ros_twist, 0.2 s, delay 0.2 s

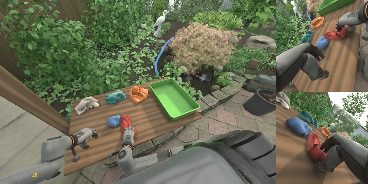R 368 -37 27, 32 -14 -94, 86 -38 35, 42, tips 17 18 123, 26 76 124, 6 77 124, -15 76 121. L 374 191 125, -6 6 -100, -76 64 9, 44, tips 17 -16 123, 26 -77 125, 6 -77 125, -15 -77 121. Base. Camera 125 -26 745, 64 -23 -73, -33 -94 0

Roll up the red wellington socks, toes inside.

right_twist: {linear: {x: 0.014, y: -0.010, z: -0.001}, angular: {x: -0.06, y: -0.13, z: 0.00}}
right_gripper: {position: 0.031}
right_thumb: {thumb_x: 0.000, thumb_y: 0.028, thumb_z: -0.005}
right_index: {index_x: -0.001, index_y: -0.025, index_z: 0.000}
right_middle: {middle_x: 0.000, middle_y: -0.026, middle_z: 0.000}
right_ring: {ring_x: 0.001, ring_y: -0.036, ring_z: 0.000}
left_twist: {linear: {x: 0.000, y: 0.000, z: 0.000}, angular: {x: 0.00, y: 0.00, z: 0.00}}
left_gripper: {position: 0.045}
left_thumb: {thumb_x: 0.000, thumb_y: 0.000, thumb_z: 0.000}
left_index: {index_x: 0.000, index_y: 0.000, index_z: 0.000}
left_middle: {middle_x: 0.000, middle_y: 0.000, middle_z: 0.000}
left_ring: {ring_x: 0.000, ring_y: 0.000, ring_z: 0.000}
cmd_vel: {linear: {x: 0.000, y: 0.000}, angular: {z: 0.00}}
